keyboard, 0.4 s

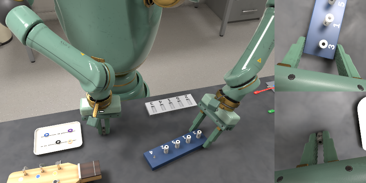R -103 643 513, 0 100 -1, -99 -1 -12, 11. L 190 644 488, -44 87 -25, -49 0 87, 55. Camera 663, 0 69 73, 100 0 0

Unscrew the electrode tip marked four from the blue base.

R> x11 L> a1 w1 x11
